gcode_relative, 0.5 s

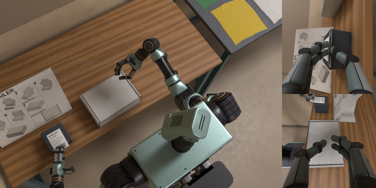R 546 -77 1037, 5 74 -67, 100 1 9, 10, tips 0 -14 146, 12 13 146, -12 13 146. L 424 362 884, 81 -54 -22, -26 1 -97, 0, tips 0 6 146, 12 -7 147, -12 -7 146. Base. Camera -25 294 2476, 27 -26 -93, -57 -82 6

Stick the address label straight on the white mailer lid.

T2 G91 G1 X0.0 Y0.4 Z4.0 A0.0 B6.9 C0.0 S0.0
